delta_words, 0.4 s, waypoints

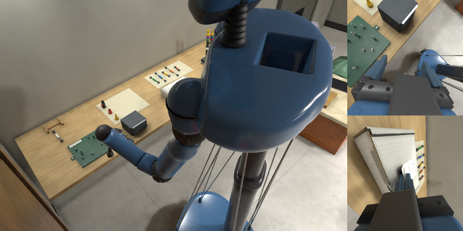R 16 1086 1380, -53 57 62, -37 -82 44, 6. L -312 1027 865, 17 85 50, 95 0 -32, 94. Base. Camera 2049, -3 70 71, 100 4 0

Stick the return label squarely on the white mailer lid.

R right 11 up 8 near 13 tipaway 0 open 2 L right 0 tipaway 0 B500500500
